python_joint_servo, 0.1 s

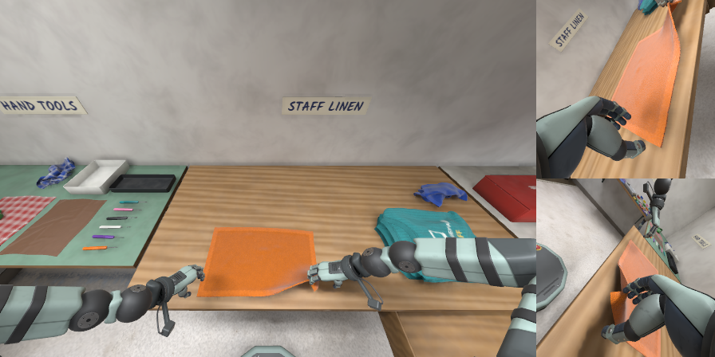R joints 115 57 26 125 13 -4 -115, 346 -181 887, 0 0 -100, 20 98 0, 62, tips 13 4 105, 18 78 105, 3 78 105, -10 75 102. L joints 126 67 -2 138 -12 29 -100, 340 236 884, 7 -2 -100, -85 52 -7, 39, tips 13 -14 104, 18 -65 105, 3 -65 105, -11 -66 103. Torso joints 797. Base. Head 0 42. Camera 137 0 1537, 74 0 -67, 0 -100 0
right.servo_j([2.005, 0.995, 0.449, 2.188, 0.221, -0.067, -2.006])
right.gripper.move(0.062)
right.move_thumb(0.013, 0.004, 0.105)
right.move_index(0.018, 0.078, 0.105)
right.move_middle(0.003, 0.078, 0.105)
right.move_ring(-0.010, 0.075, 0.102)
left.servo_j([2.196, 1.170, -0.036, 2.400, -0.207, 0.509, -1.752])
left.gripper.move(0.039)
left.move_thumb(0.013, -0.014, 0.104)
left.move_index(0.018, -0.065, 0.105)
left.move_middle(0.003, -0.065, 0.105)
left.move_ring(-0.011, -0.066, 0.103)
torso.move(0.797)
base.move(0.000, 0.000, 0.000)
head.move(-0.002, 0.735)

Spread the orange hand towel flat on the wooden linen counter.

right.servo_j([2.086, 1.024, 0.429, 2.191, 0.269, -0.128, -2.008])
right.move_index(0.018, 0.079, 0.105)
right.move_middle(0.004, 0.077, 0.105)
right.move_ring(-0.010, 0.076, 0.102)
left.servo_j([2.384, 1.100, -0.131, 2.369, -0.114, 0.355, -1.687])
left.gripper.move(0.044)
left.move_thumb(0.013, -0.012, 0.104)
left.move_index(0.018, -0.067, 0.105)
left.move_middle(0.003, -0.067, 0.105)
left.move_ring(-0.011, -0.067, 0.102)
